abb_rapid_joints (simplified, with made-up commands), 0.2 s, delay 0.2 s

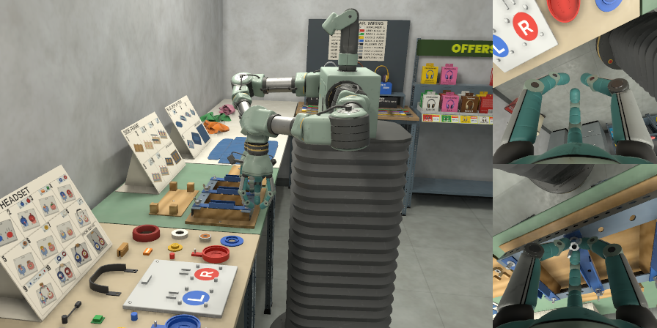R joints 89 17 -118 121 -128 79 -126, 350 -47 71, -1 0 -100, 85 53 0, 13, tips 0 -16 147, 13 7 147, -10 6 146. L joints 105 87 -110 131 -125 103 -78, 315 411 187, 0 0 -100, 0 -100 0, 21, tips 0 19 146, 16 -9 147, -16 -9 147. Torso joints 433. Base. Camera 276 1729 702, 5 -96 -29, -100 -6 1
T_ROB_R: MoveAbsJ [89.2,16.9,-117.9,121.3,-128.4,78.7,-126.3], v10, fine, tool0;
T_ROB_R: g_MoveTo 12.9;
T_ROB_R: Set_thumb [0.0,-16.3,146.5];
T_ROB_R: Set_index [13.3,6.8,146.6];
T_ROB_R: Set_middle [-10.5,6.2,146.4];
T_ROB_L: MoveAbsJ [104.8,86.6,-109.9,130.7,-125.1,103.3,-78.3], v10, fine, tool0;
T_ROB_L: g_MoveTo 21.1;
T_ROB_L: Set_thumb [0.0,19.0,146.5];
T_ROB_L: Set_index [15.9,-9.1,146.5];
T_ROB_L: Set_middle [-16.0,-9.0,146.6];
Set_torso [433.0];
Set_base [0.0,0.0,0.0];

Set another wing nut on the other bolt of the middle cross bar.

T_ROB_R: MoveAbsJ [88.6,16.8,-118.0,121.0,-129.0,78.7,-125.3], v20, fine, tool0;
T_ROB_R: g_MoveTo 0.0;
T_ROB_R: Set_thumb [0.0,-12.5,145.0];
T_ROB_R: Set_index [9.4,3.8,144.4];
T_ROB_R: Set_middle [-8.4,5.1,145.4];
T_ROB_L: Set_thumb [0.0,19.4,147.2];
T_ROB_L: Set_index [16.3,-9.2,146.7];
T_ROB_L: Set_middle [-16.3,-9.1,146.7];
